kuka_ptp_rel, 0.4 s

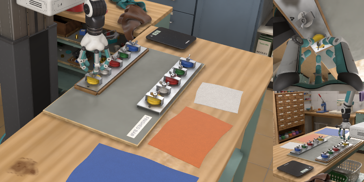R joints 20 27 131 -1 23 56, 421 -132 100, -1 0 -100, 24 -97 0, 50, tips 0 -33 147, 31 -10 147, 19 27 146, -19 27 146, -31 -10 146. Torso joints 806. Camera 1429 -1388 997, -45 72 -53, 82 57 7

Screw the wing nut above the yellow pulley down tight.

PTP_REL {A1 1.97, A2 -12.28, A3 4.66, A4 0.08, A5 7.64, A6 -2.08}
GRIP(50.3)
